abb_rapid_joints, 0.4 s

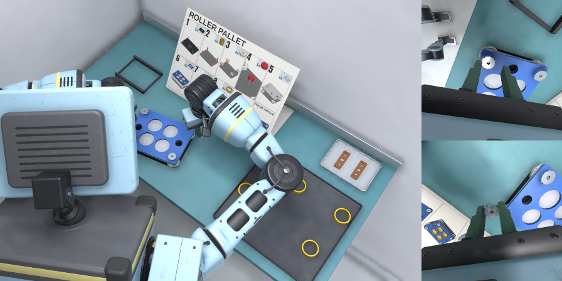R joints 121 44 -79 99 92 -101 -154, 527 -227 97, 0 0 -100, -50 87 0, 24. L joints 139 13 -105 91 107 -79 150, 506 17 74, 1 0 -100, 97 -23 1, 35. Torso joints 355. Base. Camera -142 -366 1231, 49 9 -87, 14 -99 -2
T_ROB_R: MoveAbsJ [121.2,43.7,-78.8,99.4,92.5,-101.3,-153.8], vmax, fine, tool0;
T_ROB_R: g_MoveTo 24.3;
T_ROB_L: MoveAbsJ [138.5,13.2,-105.1,90.5,107.0,-79.3,150.1], vmax, fine, tool0;
T_ROB_L: g_MoveTo 35.5;
Set_torso [355.4];
Set_base [0.0,0.0,0.0];

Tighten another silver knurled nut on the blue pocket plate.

T_ROB_R: MoveAbsJ [122.3,33.0,-80.4,89.5,91.1,-100.0,-160.0], vmax, fine, tool0;
T_ROB_R: g_MoveTo 0.3;
T_ROB_L: MoveAbsJ [138.7,13.1,-105.0,90.6,107.1,-79.3,150.2], vmax, fine, tool0;
Set_torso [354.2];
